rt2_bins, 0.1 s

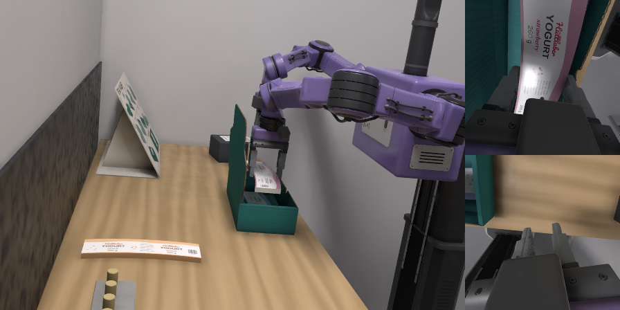R 398 -244 162, 8 0 -100, 33 -94 3, 29. L 426 26 112, 0 0 -100, -100 2 0, 65. Base. Camera 719 1364 507, -14 -96 -25, -99 12 11

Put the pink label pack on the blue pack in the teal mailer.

0 128 128 128 128 128 128 175 128 128 116 128 128 128 83 128 128 128
